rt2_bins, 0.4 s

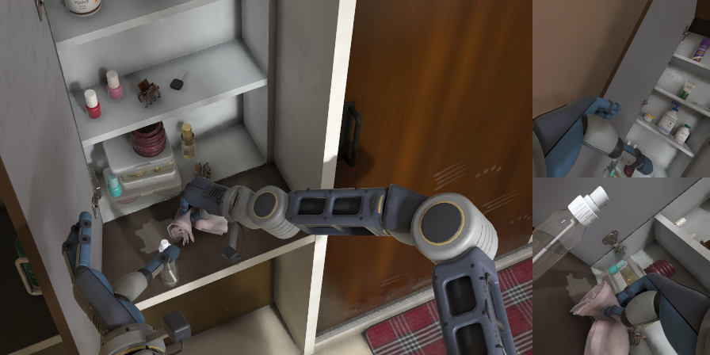R 874 118 54, 33 29 -90, 65 62 44, 2, tips 16 28 105, 19 44 106, 2 41 105, -11 38 102. L 510 232 584, 84 -52 -13, -54 -83 -14, 81, tips 13 10 103, 18 -89 104, 3 -89 105, -11 -90 102. Camera -8 227 1404, 55 -16 -82, -27 -96 1

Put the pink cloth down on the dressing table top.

0 123 99 122 125 135 72 255 128 128 128 128 128 128 128 128 128 128 128 128 128 128 128 128 128 128 0 128 128 128 128 128 128 128 128 128 128 128 128
